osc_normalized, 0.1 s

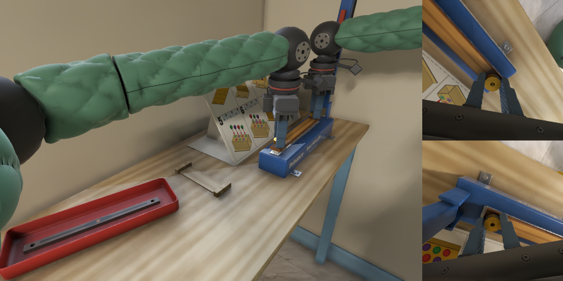R 946 -197 88, 0 0 -100, -97 23 0, 25. L 801 -26 89, 0 -1 -100, -97 23 0, 24. Camera 304 197 369, 88 -10 -47, -13 -99 -5

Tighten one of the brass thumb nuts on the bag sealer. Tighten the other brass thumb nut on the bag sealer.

[0.000, 0.001, 0.000, 0.000, 0.000, 0.054, 0.37, 0.000, 0.001, 0.000, 0.000, 0.000, 0.055, 0.28]
